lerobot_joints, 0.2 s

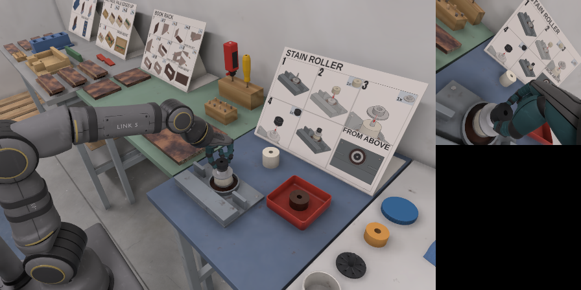R joints 36 -4 29 110 -3 38 8, 489 -38 94, -2 1 -100, 98 -21 -2, 17, tips 12 19 104, 13 59 105, 5 37 54. Torso joints 356. Base. Camera 119 -555 630, 46 65 -60, 77 -63 -9
{"j1.pos": 35.6, "j2.pos": -3.5, "j3.pos": 29.2, "j4.pos": 109.8, "j5.pos": -2.9, "j6.pos": 37.5, "j7.pos": 8.3, "grip.pos": 21, "thumb_x.pos": 12.0, "thumb_y.pos": 18.6, "thumb_z.pos": 104.3, "index_x.pos": 13.1, "index_y.pos": 59.0, "index_z.pos": 105.4, "middle_x.pos": 5.5, "middle_y.pos": 36.7, "middle_z.pos": 54.5, "t1.pos": 356.1, "forward.pos": 0.0, "left.pos": 0.0, "turn_left.pos": 0.0}

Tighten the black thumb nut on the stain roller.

{"j1.pos": 33.4, "j2.pos": 1.1, "j3.pos": 37.7, "j4.pos": 105.7, "j5.pos": -34.3, "j6.pos": 52.2, "j7.pos": 63.2, "grip.pos": 2, "thumb_x.pos": 15.9, "thumb_y.pos": 34.3, "thumb_z.pos": 100.4, "index_x.pos": 15.3, "index_y.pos": 41.9, "index_z.pos": 100.6, "middle_x.pos": 5.5, "middle_y.pos": 37.5, "middle_z.pos": 53.3, "t1.pos": 356.0, "forward.pos": -0.2, "left.pos": 0.0, "turn_left.pos": 0.0}
